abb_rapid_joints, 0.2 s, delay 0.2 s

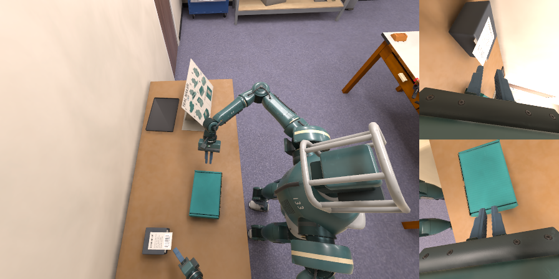R joints 94 53 -100 98 -61 60 -55, 476 -148 200, 0 57 -82, 100 1 0, 11. L joints 58 70 -83 95 -22 9 -5, 565 291 132, 74 -55 -40, 21 -38 90, 23. Torso joints 472. Base. Camera 395 206 1135, 9 -46 -88, -99 -14 -3
T_ROB_R: MoveAbsJ [93.8,52.9,-100.0,98.4,-60.9,59.8,-54.6], vmax, fine, tool0;
T_ROB_R: g_MoveTo 10.7;
T_ROB_L: MoveAbsJ [57.9,69.9,-83.3,94.9,-22.4,8.9,-5.3], vmax, fine, tool0;
T_ROB_L: g_MoveTo 23.5;
Set_torso [472.4];
Set_base [0.0,0.0,0.0];

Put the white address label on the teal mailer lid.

T_ROB_R: MoveAbsJ [93.8,52.8,-100.0,98.3,-60.9,59.7,-54.6], vmax, fine, tool0;
T_ROB_L: MoveAbsJ [25.8,59.7,-50.3,89.3,7.0,11.1,-30.1], vmax, fine, tool0;
Set_base [0.0,-0.1,0.0];
